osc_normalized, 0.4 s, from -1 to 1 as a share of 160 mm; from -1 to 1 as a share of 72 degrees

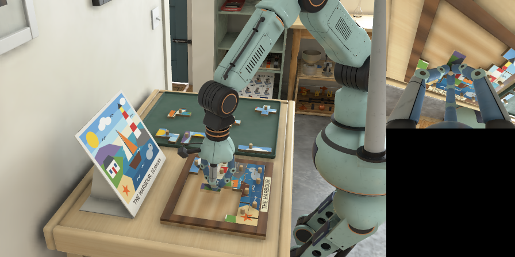R 289 446 80, 1 -2 -100, 13 -99 2, 7, tips 0 -11 146, 10 5 146, -10 6 146. Base. Camera 8 1284 729, 33 -81 -48, -93 -38 -1

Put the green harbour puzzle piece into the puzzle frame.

[-0.154, 0.302, -0.052, 0.004, 0.002, 0.000, 1.00, 0.000, 0.000, 0.000, 0.000, 0.000, 0.000, -0.001, -0.007, -0.001, 0.000, 0.000, 0.000]
